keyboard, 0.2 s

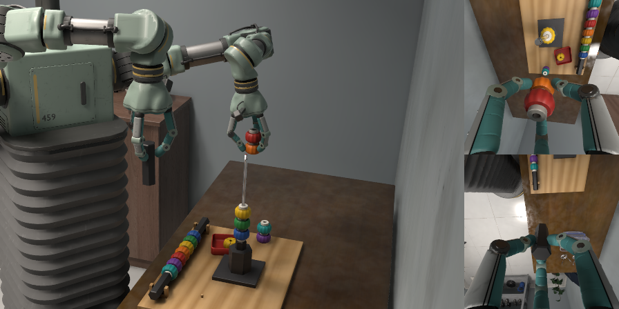R -150 461 1129, 0 100 0, 67 0 -75, 21, tips 0 -19 146, 17 9 146, -16 8 147. L 80 565 1460, 16 99 3, -96 16 -21, 37, tips 0 26 147, 22 -13 147, -24 -14 147. Base. Camera 925, 2 38 93, 100 -5 0

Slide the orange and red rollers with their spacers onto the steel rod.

R> x15 L> a8 r23 s34 e1 x15
